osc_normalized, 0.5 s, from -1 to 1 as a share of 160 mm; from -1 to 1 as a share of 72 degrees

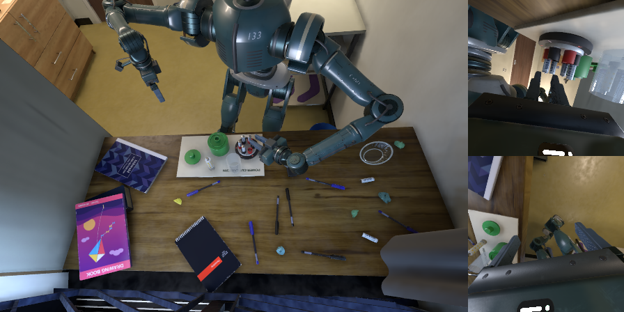R 315 -282 202, 1 0 -100, -65 -76 -1, 110. L 321 149 85, -32 -89 -33, 94 -33 -1, 21. Base. Camera 720 321 839, -36 -26 -90, -43 90 -9

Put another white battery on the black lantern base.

[0.000, 0.000, 0.000, 0.000, 0.000, 0.000, -1.00, 0.261, 0.649, -0.005, 0.316, -0.097, 0.054, 0.37, 0.000, 0.000, 0.000]
